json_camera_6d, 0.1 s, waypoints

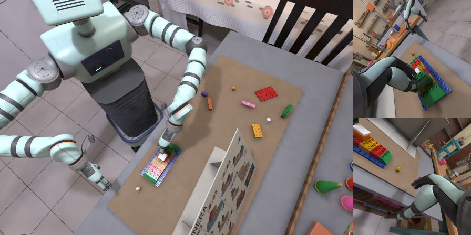R -290 235 717, 6 44 90, 63 68 -37, 76, tips 12 -5 104, 17 84 105, 4 84 105. L -45 120 756, 3 48 88, 52 -76 39, 10, tips 12 -29 104, 18 -51 106, 4 -52 105. Base. Camera 819, -6 -44 -90
{"right": {"position": [-0.290, 0.235, 0.717], "rotation": [0.775, -0.586, 0.237, 0.629, 0.682, -0.373], "gripper": 0.076, "thumb": [0.012, -0.005, 0.104], "index": [0.017, 0.084, 0.105], "middle": [0.004, 0.084, 0.105]}, "left": {"position": [-0.045, 0.120, 0.756], "rotation": [-0.852, -0.449, 0.270, 0.523, -0.756, 0.394], "gripper": 0.010, "thumb": [0.012, -0.029, 0.104], "index": [0.018, -0.051, 0.106], "middle": [0.004, -0.052, 0.105]}, "base": [0.000, 0.000, 0.000]}

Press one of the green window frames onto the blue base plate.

{"right": {"position": [-0.290, 0.235, 0.717], "rotation": [0.775, -0.585, 0.238, 0.630, 0.681, -0.373], "gripper": 0.077, "thumb": [0.012, -0.005, 0.104], "index": [0.017, 0.084, 0.105], "middle": [0.003, 0.084, 0.105]}, "left": {"position": [-0.043, 0.119, 0.757], "rotation": [-0.852, -0.449, 0.270, 0.523, -0.756, 0.394], "gripper": 0.000, "thumb": [0.014, -0.051, 0.094], "index": [0.017, -0.036, 0.101], "middle": [0.004, -0.043, 0.101]}, "base": [0.000, 0.000, 0.000]}
